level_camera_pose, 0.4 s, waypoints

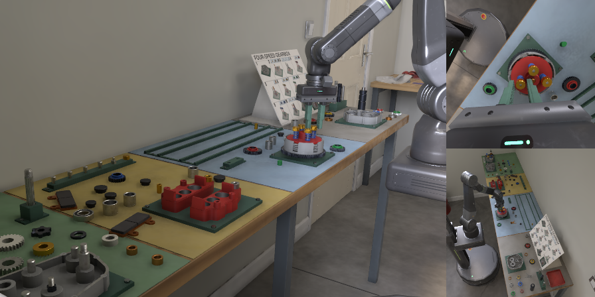R 286 332 1457, 0 100 0, -98 0 -22, 26. Base. Camera 1283, 1 27 96, 100 -3 0
R571583614500600500402500478026 B500500500

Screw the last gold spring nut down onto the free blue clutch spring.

R571583614500600499463499407026
